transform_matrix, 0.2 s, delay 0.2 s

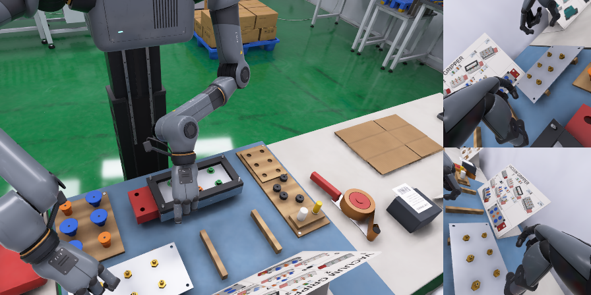R 607 -292 160, 3 6 -100, 80 60 6, 34, tips 17 9 116, 27 76 110, 6 44 75, -13 40 67. L 478 -49 122, 0 -1 -100, -97 24 0, 28, tips 17 -17 108, 27 -80 113, 6 -44 75, -13 -40 67. Base. Camera 937 -230 821, -62 39 -68, 46 88 9
right matrix: -0.601 0.799 0.029 0.607 0.799 0.598 0.064 -0.292 0.034 0.061 -0.998 0.160; gripper: 0.034; thumb: 0.017 0.009 0.116; index: 0.027 0.076 0.110; middle: 0.006 0.044 0.075; ring: -0.013 0.040 0.067
left matrix: -0.236 -0.972 -0.003 0.478 -0.972 0.236 -0.007 -0.049 0.007 0.001 -1.000 0.122; gripper: 0.028; thumb: 0.017 -0.017 0.108; index: 0.027 -0.080 0.113; middle: 0.006 -0.044 0.075; ring: -0.013 -0.040 0.067
base: 0.000 0.000 0.000

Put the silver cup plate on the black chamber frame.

right matrix: -0.692 0.722 0.034 0.620 0.721 0.687 0.092 -0.293 0.043 0.088 -0.995 0.104; gripper: 0.011; thumb: 0.017 0.027 0.107; index: 0.026 0.065 0.109; ring: -0.013 0.040 0.066
left matrix: -0.443 -0.896 0.021 0.516 -0.896 0.442 -0.041 -0.097 0.027 -0.037 -0.999 0.120; gripper: 0.007; thumb: 0.017 -0.031 0.108; index: 0.025 -0.062 0.109
